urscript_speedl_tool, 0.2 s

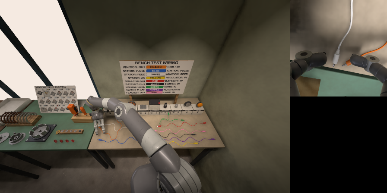R -425 873 568, 1 100 -4, 25 -4 -97, 40, tips 0 -33 158, 30 125 157, 0 31 160, -30 125 157. Base. Camera 906, 0 68 73, 100 0 0

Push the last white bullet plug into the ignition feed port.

speedl(in_tool([-0.003, -0.002, 0.002, 0.00, 0.00, 0.00]), a=5)
rq_move(188)
set_thumb([0.000, 0.000, 0.000])
set_index([0.000, 0.000, 0.000])
set_middle([0.000, 0.000, 0.000])
set_ring([0.000, 0.000, 0.000])
set_base([0.000, 0.000, 0.00])
